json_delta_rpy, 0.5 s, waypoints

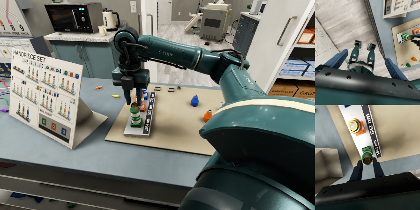R 437 -313 140, 0 1 -100, -85 -53 -1, 29. L 353 7 401, 0 0 -100, 0 -100 0, 110. Base. Head -47 38. Camera 88 -63 454, 54 -58 -62, -73 -68 0

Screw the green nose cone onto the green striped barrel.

{"right": {"position": {"x": -64.4, "y": -49.6, "z": 12.9}, "rotation": {"roll": 0.0, "pitch": -0.1, "yaw": 0.6}}, "left": {"position": {"x": -0.1, "y": 0.1, "z": 0.0}}, "base": {"forward": 0.1, "left": 0.0, "turn_left": 0.0}}
